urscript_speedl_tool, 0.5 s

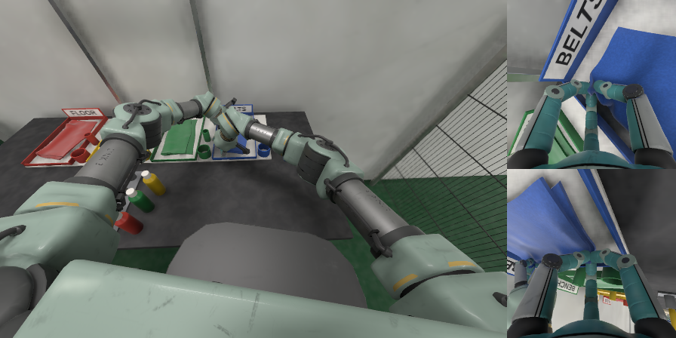R -135 528 522, -31 87 39, -82 -3 -57, 1, tips 0 -9 144, 6 2 142, -8 4 144. L -149 528 728, 8 74 66, 91 23 -36, 5, tips 0 12 144, 7 -4 142, -9 -6 144. Base. Head 8 52. Camera 1384, 0 79 61, 100 0 0

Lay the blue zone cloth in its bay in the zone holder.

speedl(in_tool([0.000, 0.000, -0.001, 0.00, 0.00, 0.00]), a=5) # right
rq_move(245) # right
set_thumb([0.000, 0.000, 0.000]) # right
set_index([0.000, 0.000, 0.000]) # right
set_middle([0.000, 0.000, 0.000]) # right
speedl(in_tool([0.000, -0.001, -0.001, 0.00, 0.00, 0.00]), a=5) # left
rq_move(255) # left
set_thumb([0.000, 0.021, 0.014]) # left
set_index([0.025, -0.015, 0.020]) # left
set_middle([-0.024, -0.014, 0.021]) # left
set_base([0.000, 0.000, 0.000])
set_head([0.00, 0.00])
